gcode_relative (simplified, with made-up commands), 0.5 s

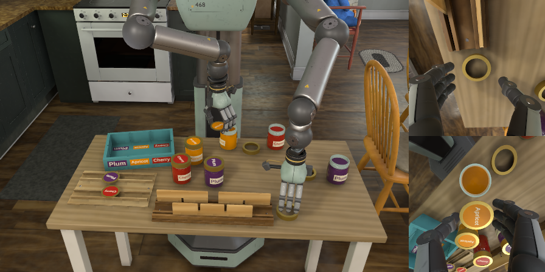R 287 23 934, 3 3 -100, 60 80 4, 62, tips 0 -41 145, 23 37 146, 0 39 147, -23 37 146. L 613 267 867, 3 0 -100, -98 18 -3, 83, tips 0 51 145, 23 -50 147, 0 -50 147, -23 -50 146. Base. Camera 1536 79 1703, -83 -8 -55, -8 100 -2

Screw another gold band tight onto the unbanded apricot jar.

T1 G91 G1 X-11.5 Y18.5 Z1.3 A0.3 B0.1 C1.9 S60.7
T2 G91 G1 X0.2 Y0.0 Z0.0 A0.0 B0.0 C0.0 S83.9
